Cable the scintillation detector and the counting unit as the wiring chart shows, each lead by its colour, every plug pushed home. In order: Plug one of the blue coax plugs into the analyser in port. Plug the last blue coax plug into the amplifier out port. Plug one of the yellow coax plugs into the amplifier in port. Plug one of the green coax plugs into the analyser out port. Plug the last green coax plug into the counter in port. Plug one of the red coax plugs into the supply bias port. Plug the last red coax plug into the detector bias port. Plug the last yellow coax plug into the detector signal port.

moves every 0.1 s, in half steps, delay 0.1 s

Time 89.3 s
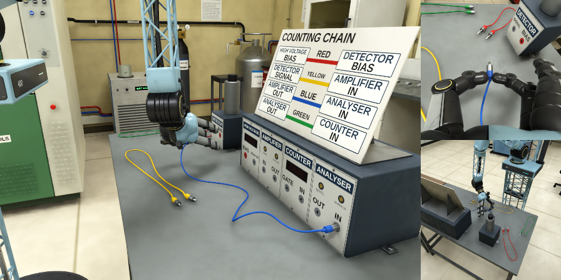C519 R484587485517561577598485490006t500483658i530596676m500512660r470596676e457432447

R541500449502538500500t500505497m500492496
R539500448502538500500t500506497m500491495
R539500450502540500500i500499500r500499501
R539500450500540498500
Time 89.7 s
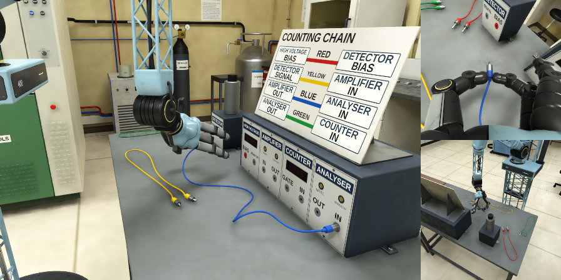C519 R492587474537560570592486463006t500483658i530595676m500512660r470595676e457431440

R539502450500540498500t500507496m500490494
R539502448500540498500m500489494
R537504448500540500500e503504493
R537504448500538500500e502504500
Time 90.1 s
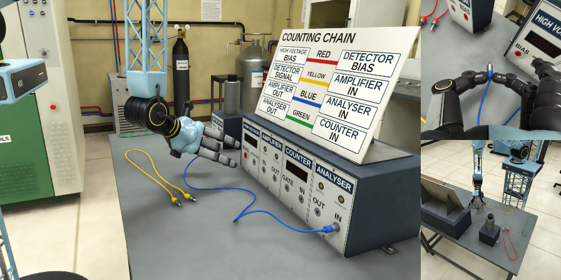C519 R501588463555560558578486439006t500483658i530594676m500512660r470594677e457432437

R537504448500538498500
R537504446500540498500
R537504446500540498500
R537506448500540498500
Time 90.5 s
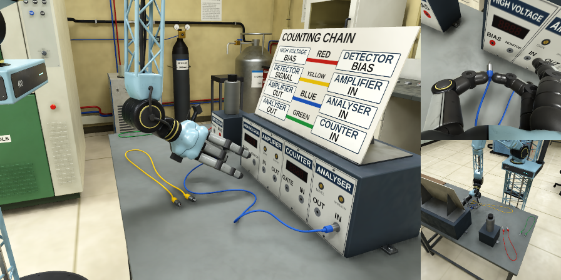C519 R509589452569560541559486421006t500483658i530594676m500512660r470594677e457433436

R537508448500540498500
R537508448500540498500
R542508443500540498500e508512517
R549510437500538498500e510516516
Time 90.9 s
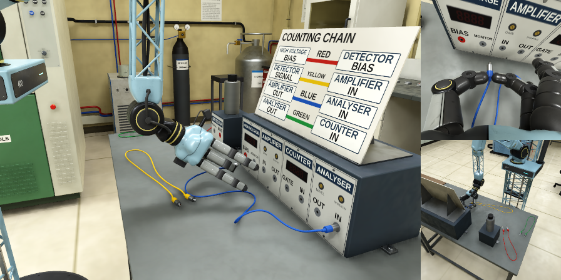C519 R515590441577559523538486409006t500483658i530594676m500512660r470594677e458434436

R555512436500532498500
R556514442500524500500
R552510459
R544506477498506499500
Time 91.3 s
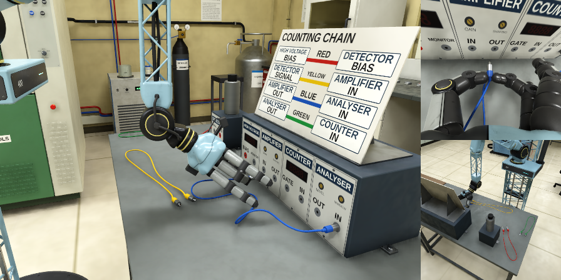C519 R526593428581558508519487403006t500483658i530594676m500512660r470594677e460438436

R529504493
R515502501
R507500503500500500500t500506497i500500501m500492496
Rt500503498m500495498
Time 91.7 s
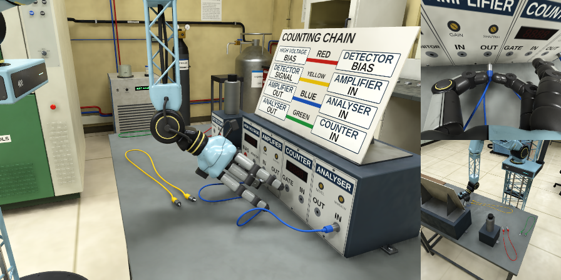C519 R532593427581558506518486403006t500483658i530594676m500512660r470594677e461439436

Ri500501500r500501499
Ri500502499r500502499
Rm500495497r500503499
R502498501
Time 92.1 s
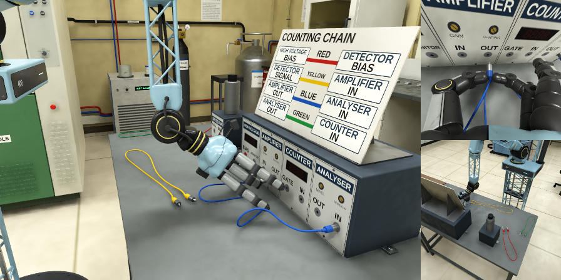C519 R532593427581558507518486403006t500483658i530596676m500512660r470595676e461439436

R507498504499500502500
R510498506
R510498506499500504500
R509498504
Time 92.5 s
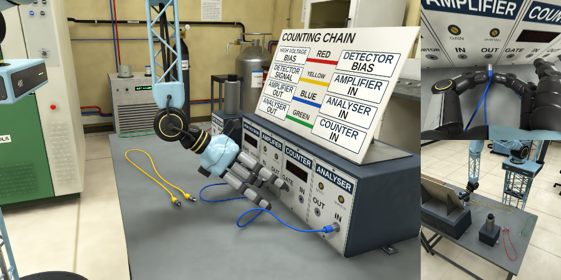C519 R533593427580559506518485403006t500483658i530597675m500512660r470597675e461439437

R512496505
R510498506499500502500
R509498504
R507500503
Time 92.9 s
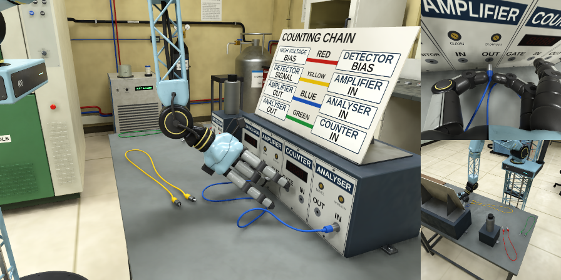C519 R535593428579561506518485403006t500483658i530597675m500512660r470597675e460438438

R505500503
R505500503
R505498503
R504500501
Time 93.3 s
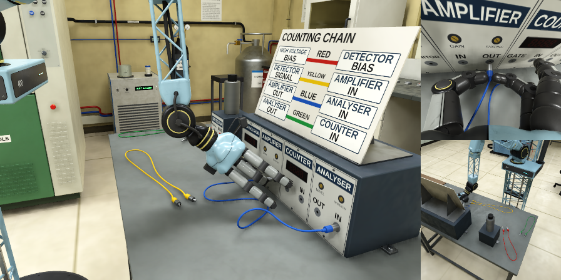C519 R536593429579561506518485403006t500483658i530597675m500512660r470597675e460438438

R504500501
hold
Rt500504498m500494497
Rt500505497i500499500m500493496r500499500
Rt500506497m500492496r500498500
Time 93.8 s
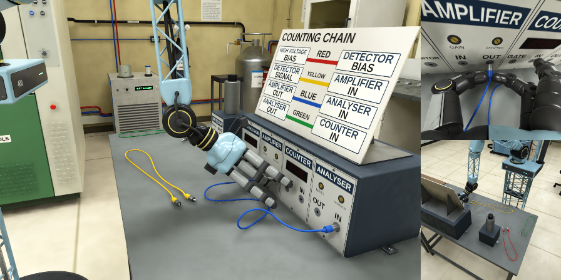C519 R537593429579561506518485403006t500483658i530596676m500512660r470596676e461438438

Rt500507496m500490494r500499500
R503500497t500511494i500502499m500483490r500502499
R505500495t500514491m500479486r500502500
R507500496i500500501r500500501
R510498498t500515492m500478486r500498501
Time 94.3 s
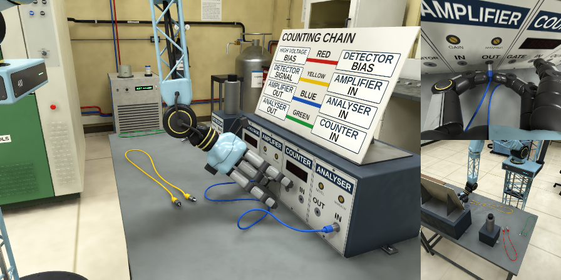C519 R537593429579561506519485403006t500483658i530597675m500512660r470598675e461438438

R513498501t500514492i500498501m500477485r500499500
R513500501e502504508
R515500503i500499500r500499500e502504510
R517500504
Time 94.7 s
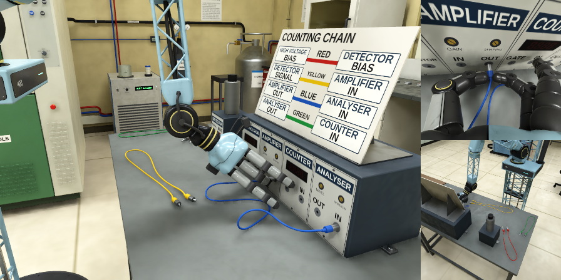C519 R538593429579561506519485403006t500484657i530595676m500513661r470596676e461438438

R518498506
R518500506
hold
hold
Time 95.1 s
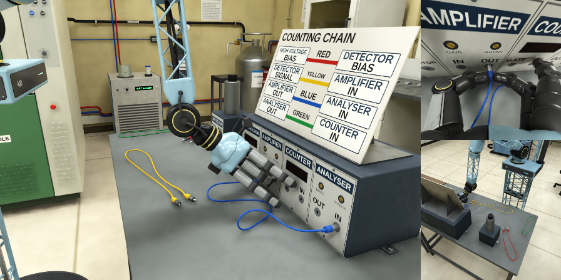C519 R539593429579561506519485403006t500484657i530595676m500513661r470595676e461439439

hold
hold
hold
R504500501t500506497m500487492
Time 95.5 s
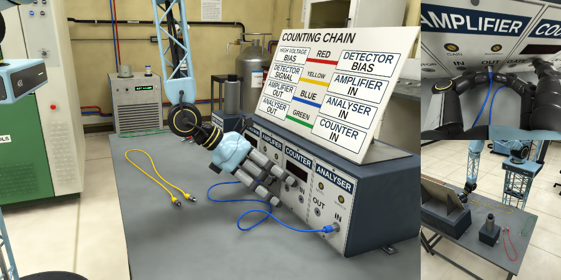C519 R540593429579561506519485403006t500484657i530595676m500513661r470595676e461439439

R500500500t500500499m500499500
R498500499t500499500m500501500
hold
R495498497t500499500m500502500
